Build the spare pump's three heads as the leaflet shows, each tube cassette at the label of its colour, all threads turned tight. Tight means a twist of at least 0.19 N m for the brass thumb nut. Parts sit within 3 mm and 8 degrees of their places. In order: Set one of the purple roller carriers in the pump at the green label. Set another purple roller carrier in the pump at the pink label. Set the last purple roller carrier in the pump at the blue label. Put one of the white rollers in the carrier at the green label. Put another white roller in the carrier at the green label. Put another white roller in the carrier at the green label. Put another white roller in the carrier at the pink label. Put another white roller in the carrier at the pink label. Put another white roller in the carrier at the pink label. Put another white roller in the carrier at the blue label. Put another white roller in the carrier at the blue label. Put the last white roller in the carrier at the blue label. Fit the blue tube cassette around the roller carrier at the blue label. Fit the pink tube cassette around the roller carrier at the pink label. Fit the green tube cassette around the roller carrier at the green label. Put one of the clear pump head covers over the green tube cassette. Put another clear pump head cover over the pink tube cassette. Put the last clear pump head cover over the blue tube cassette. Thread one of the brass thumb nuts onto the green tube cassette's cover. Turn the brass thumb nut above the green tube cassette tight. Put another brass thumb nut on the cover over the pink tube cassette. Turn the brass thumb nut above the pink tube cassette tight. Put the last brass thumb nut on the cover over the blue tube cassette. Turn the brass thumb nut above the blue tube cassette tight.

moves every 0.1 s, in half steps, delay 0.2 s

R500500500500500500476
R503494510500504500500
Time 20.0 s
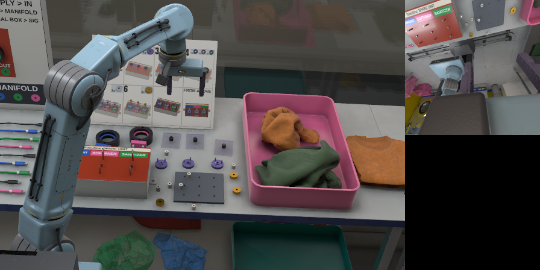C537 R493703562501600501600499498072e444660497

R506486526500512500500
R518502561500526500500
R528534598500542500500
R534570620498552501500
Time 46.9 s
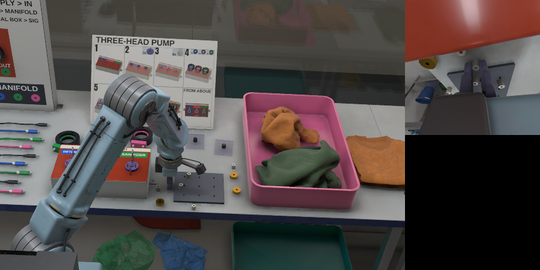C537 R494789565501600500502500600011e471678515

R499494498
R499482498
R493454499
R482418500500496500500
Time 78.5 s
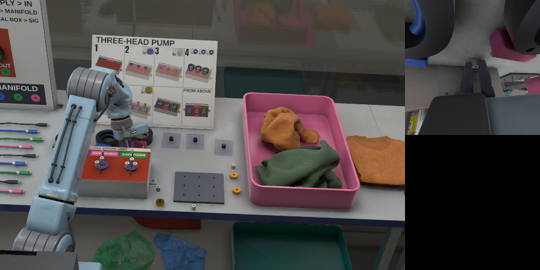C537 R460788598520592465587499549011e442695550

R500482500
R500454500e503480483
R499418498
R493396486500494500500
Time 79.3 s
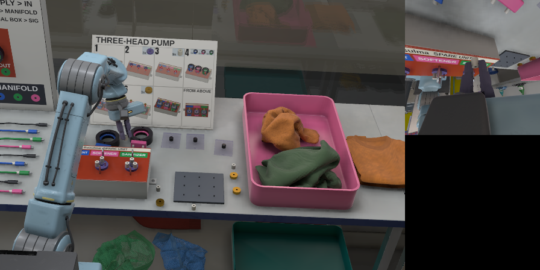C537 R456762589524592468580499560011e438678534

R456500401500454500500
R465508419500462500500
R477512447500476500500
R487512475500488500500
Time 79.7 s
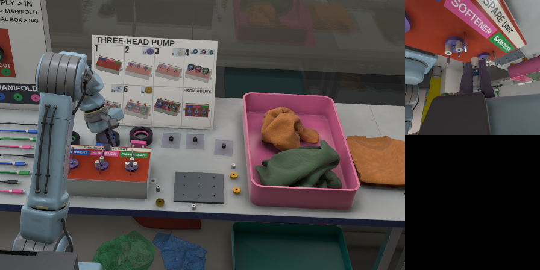C537 R447761569534592479556499583011e432665516

hold
R499500498
hold
hold
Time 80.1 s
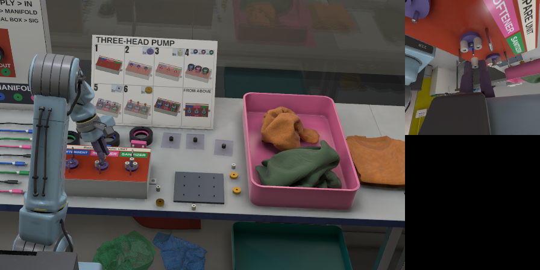C537 R445762566535592480551499586011e431664513

R504502498
R506504495498500501500
R506508495
R501512497
R500520500
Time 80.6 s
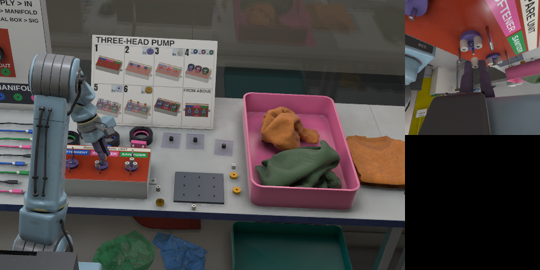C537 R446763565535592480551500586011e431664513

R498524501
R498524501
R498516501
R500508500
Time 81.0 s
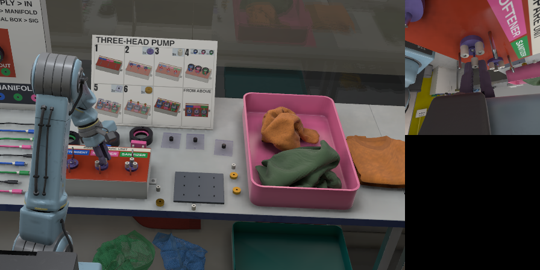C537 R446767565535592480552500586011e432665516

hold
hold
R500500500500500500510
R500500500500500500505
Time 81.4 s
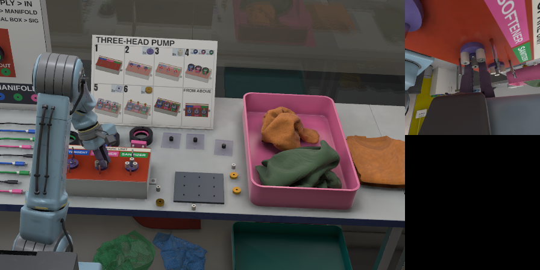C537 R446769565535592480551500586011e432666517

hold
hold
hold
R499500498
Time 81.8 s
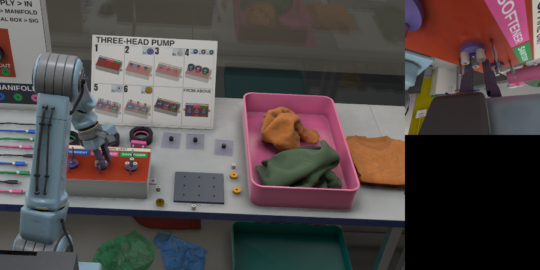C537 R446769565535592480552500586016e432666517

R499496498
R502480499
R509464500502496504500
R537442497507486514500
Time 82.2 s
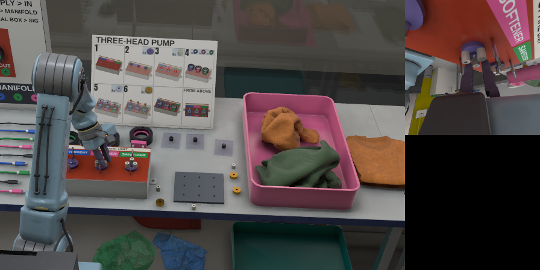C537 R446767565535592480551500586016e432665516

R565428496514476527503
R580454493515470533500
R580496495514468536500
R579522496512468537500
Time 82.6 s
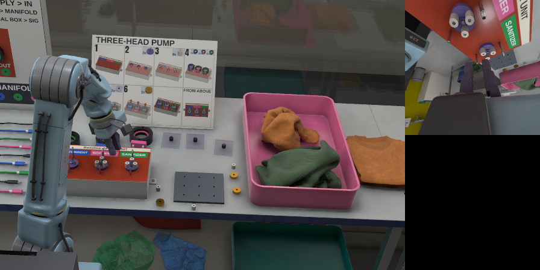C537 R458755564521598492537500593019e436660502

R586544492510468537500
R592570491508466541500
R578588494506468538500
R554596492503478528500
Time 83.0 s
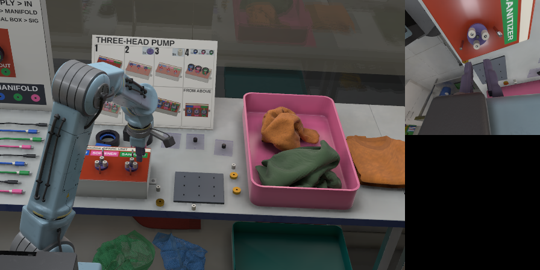C537 R477765562493600501513500599019e454664503

R527584495502488513500
R509558500
R500528500500500500500
hold
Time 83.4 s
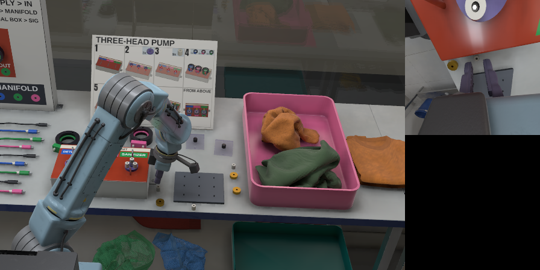C537 R485782561480598501502499600019e471674509

R500502500
hold
hold
R500504500
R500510500
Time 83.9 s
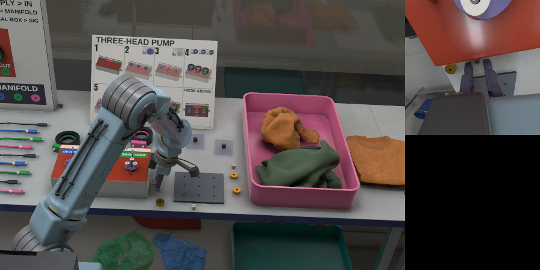C537 R485784561480598501502500600019e471675510

R500518500
R500522500
R500518500
R500512500
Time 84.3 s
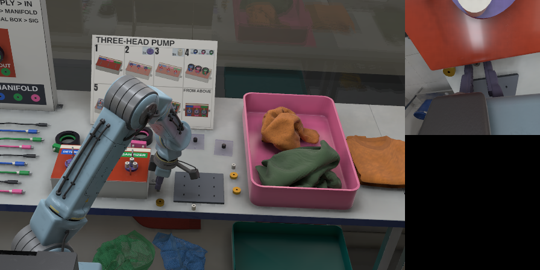C537 R485787561480598501502500600019e473677511

hold
hold
R500502500
hold
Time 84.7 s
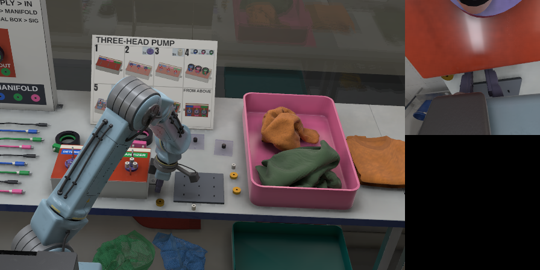C537 R485789561480598501502500600019e473678512

R500500500500500500481
hold
hold
hold
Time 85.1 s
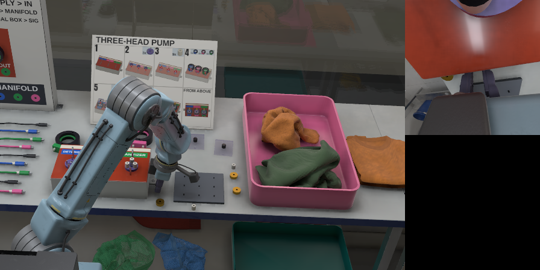C537 R485789561480598501502500600012e473678512

R500498500
R500484500
R497460499
R487420500500498500500
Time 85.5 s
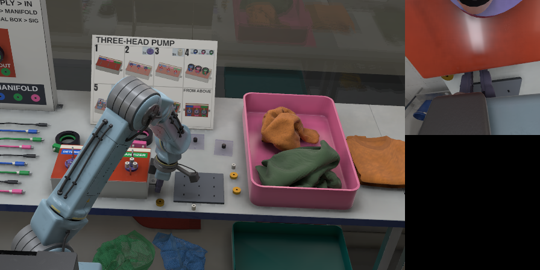C537 R485788561480598501502500600011e473677511

R468386503500496500500
R428374505500492500500
R389386507498486501500
R369424507498484501500
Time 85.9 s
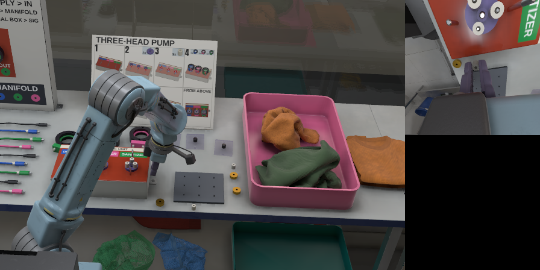C537 R477765562480598501499499600011e460666502

R364464507498484501500
R363488509499484503500
R363502509501486502500
R363524509500486500500
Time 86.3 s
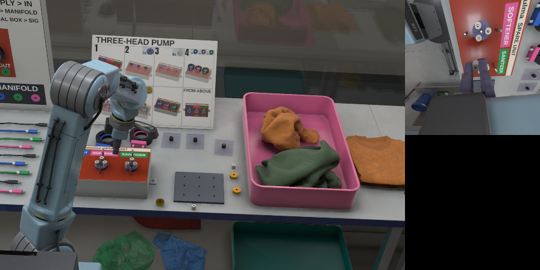C537 R447755564480598497487500599011e444660498

R374542508500486500500
R413538506501490502500
R449522501501494502500
R478510500
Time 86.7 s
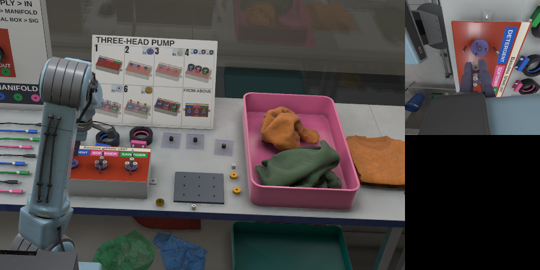C537 R421761565480598496477500597011e439661504

hold
R500500500
hold
R500502500
R500508500
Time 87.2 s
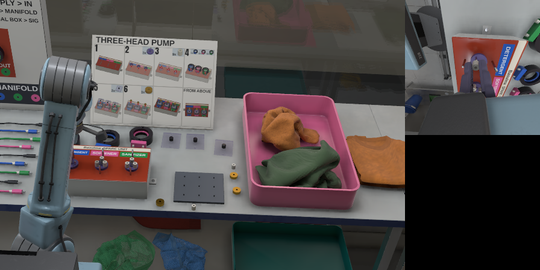C537 R418763565480598496476499597011e438661505

R501514502
R503522501
R502528499
R502524499
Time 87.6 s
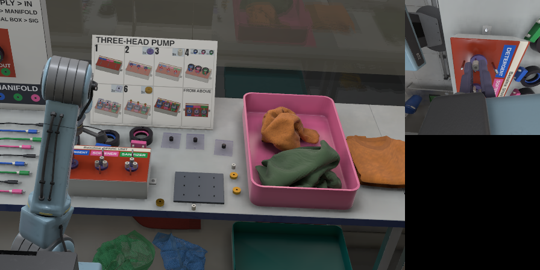C537 R418766565480598496476499597011e439662507

R501516502
R500508500
R500504500
hold
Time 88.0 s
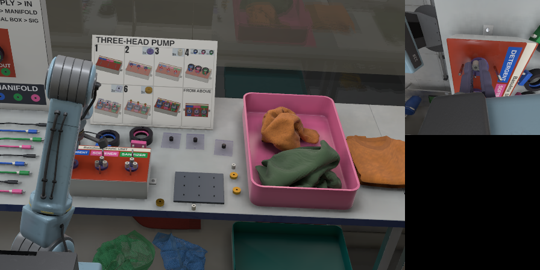C537 R418769566480598496476499597011e440663510

hold
R500502500500500500510
R500502500500500500505
hold
hold
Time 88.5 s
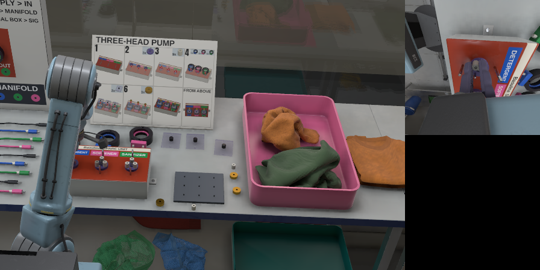C537 R418770566480598496476499597018e440664510

R502498499
hold
R501486497
R505468497500504500500
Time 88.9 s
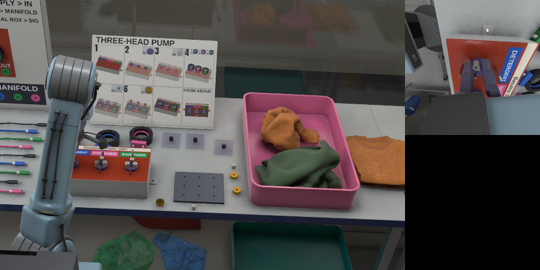C537 R419770565480598496476499597016e440663510

R530454493501520497500
R570446487502546495500
R604456480501568493503
R622482476498580492500
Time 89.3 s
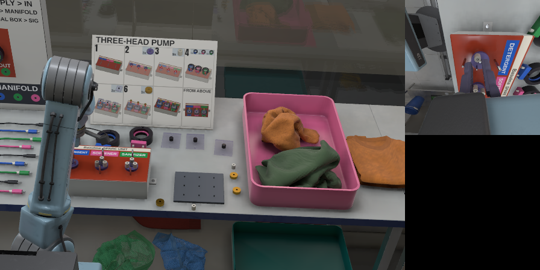C537 R424762564481598499487499599016e438659500

R633498475495586491500
R640500471495592491500
R637506470494590492500
R636518471492588493500
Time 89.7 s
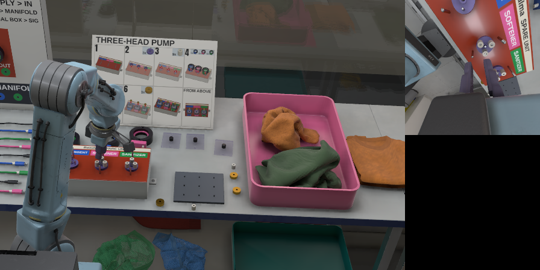C537 R451758559488599507548499588019e439658493

R638544472493590495500
R637578470493590495500
R637598470489590497500
R634602472490588498500e595558568
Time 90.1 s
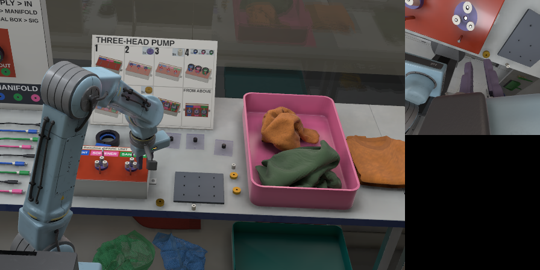C537 R481764552497600507593500538019e449662499

R612584474492574497500e581554553
R574548482495548498500
R535520493497524499500
R513508498
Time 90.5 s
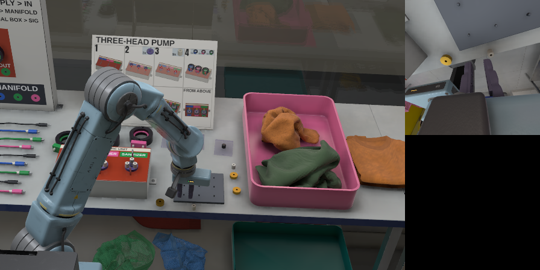C537 R507783546500600501598500479019e466672510

R503502501500502500500
hold
hold
R500506500
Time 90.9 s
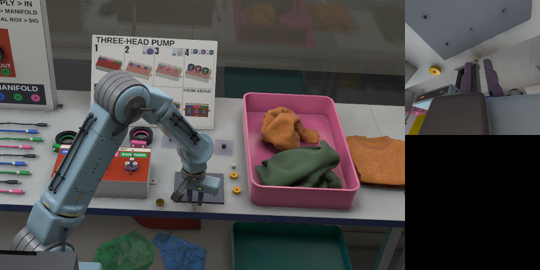C537 R510784545500600501596500472019e467673511

R500510500
R500518500
R500520500
R500518500
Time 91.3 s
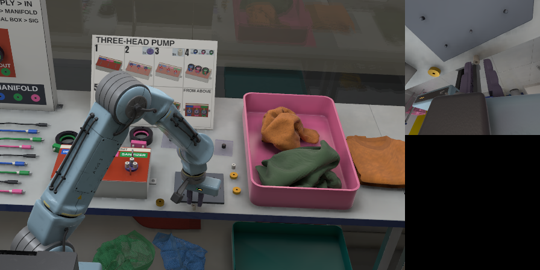C537 R510786545500600501596500473019e468674512

R500512500
R500508500
hold
hold
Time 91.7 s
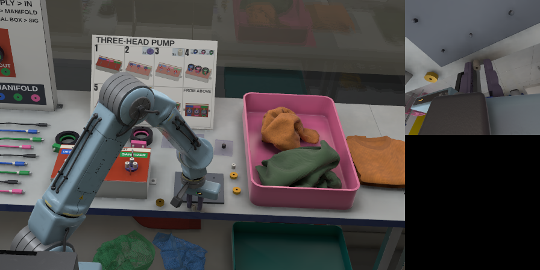C537 R510789545500600501596500473019e469675513

hold
R500498500500500500481
hold
R500500500
hold
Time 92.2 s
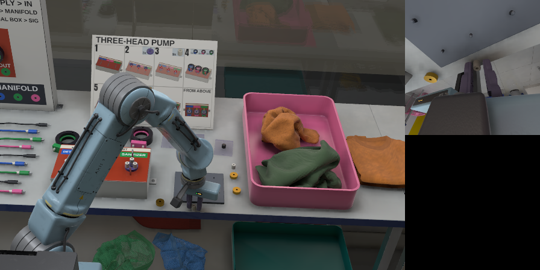C537 R510789545500600501596500473011e469675513

hold
hold
R494492501
R482476505
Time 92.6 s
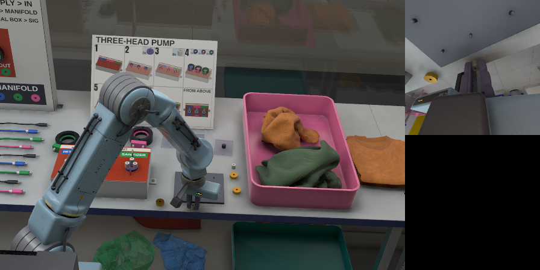C537 R510789545500600501596500473011e469675513

R454444515
R415404528
R385382534
R372386536
